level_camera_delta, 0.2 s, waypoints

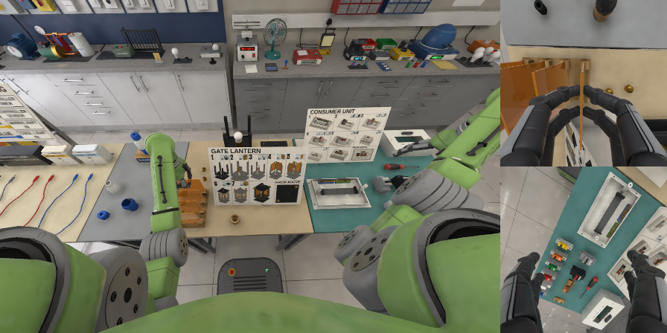R 588 478 322, 0 100 0, -55 0 84, 126, tips 18 -74 147, 18 74 147, -18 74 147, -18 -74 147. L -289 656 356, 0 100 3, -3 -3 100, 0, tips 18 4 145, 18 -9 144, -18 -9 144, -18 5 143. Base. Head -2 56. Camera 795, 0 83 56, 100 0 0

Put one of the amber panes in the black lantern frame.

R500500501i500500500m500500500r500500500 L500453501499499500500t500488493i500516492m500516492r500489495 B499500500
